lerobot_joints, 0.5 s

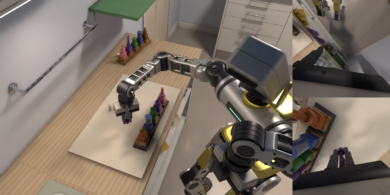R joints 60 61 -61 102 -104 95 -55, 437 -321 895, 1 0 -100, 100 1 1, 20. L joints -12 136 44 107 -40 96 -137, 329 234 1204, 0 0 -100, 0 100 0, 110. Torso joints 400. Base. Camera 640 445 1837, -26 -66 -70, -94 35 1
{"right_j1.pos": 60.0, "right_j2.pos": 61.2, "right_j3.pos": -60.7, "right_j4.pos": 101.7, "right_j5.pos": -103.6, "right_j6.pos": 94.9, "right_j7.pos": -54.6, "right_grip.pos": 18, "left_j1.pos": -12.4, "left_j2.pos": 135.9, "left_j3.pos": 44.0, "left_j4.pos": 106.9, "left_j5.pos": -39.8, "left_j6.pos": 95.6, "left_j7.pos": -136.9, "left_grip.pos": 100, "t1.pos": 399.8, "forward.pos": 0.0, "left.pos": 0.0, "turn_left.pos": 0.0}

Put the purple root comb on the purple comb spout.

{"right_j1.pos": 56.1, "right_j2.pos": 85.8, "right_j3.pos": -53.6, "right_j4.pos": 125.5, "right_j5.pos": -90.4, "right_j6.pos": 93.6, "right_j7.pos": -12.4, "right_grip.pos": 9, "left_j1.pos": -12.4, "left_j2.pos": 135.9, "left_j3.pos": 44.0, "left_j4.pos": 106.9, "left_j5.pos": -39.9, "left_j6.pos": 95.6, "left_j7.pos": -136.9, "left_grip.pos": 100, "t1.pos": 399.8, "forward.pos": 0.1, "left.pos": 0.0, "turn_left.pos": 0.0}
